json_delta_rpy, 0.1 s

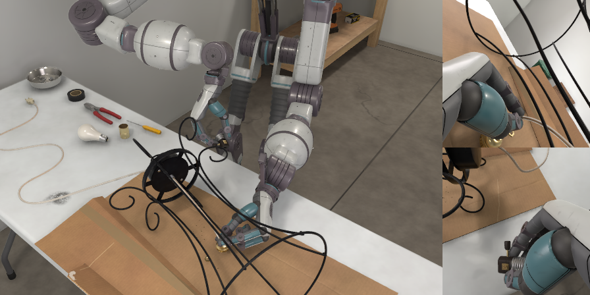R 532 49 855, 7 56 -83, 52 -73 -44, 20, tips 22 37 153, 30 78 154, 6 78 154. L 855 193 801, 70 -67 -25, -66 -74 15, 0, tips 18 -52 153, 27 -65 155, 9 -55 79. Camera 1541 467 1667, -73 -30 -61, -38 92 0

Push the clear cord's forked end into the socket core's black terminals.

{"right": {"grip": 0.05}, "left": {"position": {"x": 3.4, "y": 12.6, "z": -1.2}, "rotation": {"roll": 0.8, "pitch": 1.0, "yaw": -0.3}}}
